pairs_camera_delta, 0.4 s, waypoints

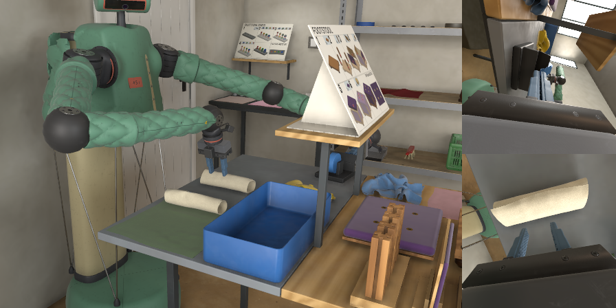R -46 60 1589, 11 87 49, 87 15 -47, 45. L 494 1 1821, -59 38 -71, -9 -91 -41, 2. Base. Camera 1385, 2 -96 -28

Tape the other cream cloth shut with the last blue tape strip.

R: position x=+0 y=+0 z=+0 | L: position x=+0 y=-1 z=+0 rotation rx=+0.0 ry=-0.2 rz=-0.2 grip=-2 | base forward=+0 left=+0 turn_left=+0.0
